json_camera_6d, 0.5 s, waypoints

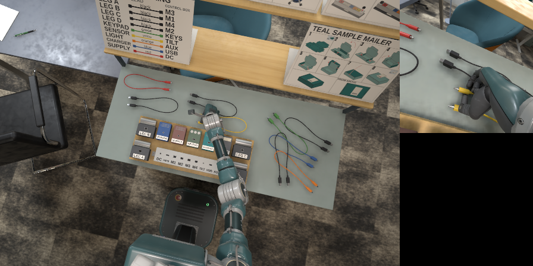R 19 -89 1327, -29 27 92, 33 -87 36, 11, tips 18 28 106, 18 65 108, 6 44 74, -10 40 66, -21 39 60. Base. Camera 2155, -1 -16 -99
{"arm": {"position": [0.019, -0.089, 1.327], "rotation": [-0.900, -0.405, -0.162, 0.329, -0.874, 0.358], "gripper": 0.011, "thumb": [0.018, 0.028, 0.106], "index": [0.018, 0.065, 0.108], "middle": [0.006, 0.044, 0.074], "ring": [-0.010, 0.040, 0.066], "little": [-0.021, 0.039, 0.060]}, "base": [0.000, 0.000, 0.000]}

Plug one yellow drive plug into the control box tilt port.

{"arm": {"position": [0.019, -0.088, 1.329], "rotation": [-0.900, -0.405, -0.161, 0.329, -0.874, 0.357], "gripper": 0.004, "thumb": [0.018, 0.033, 0.106], "index": [0.019, 0.061, 0.107], "middle": [0.006, 0.044, 0.075], "ring": [-0.010, 0.040, 0.066], "little": [-0.021, 0.039, 0.060]}, "base": [0.000, 0.000, 0.000]}
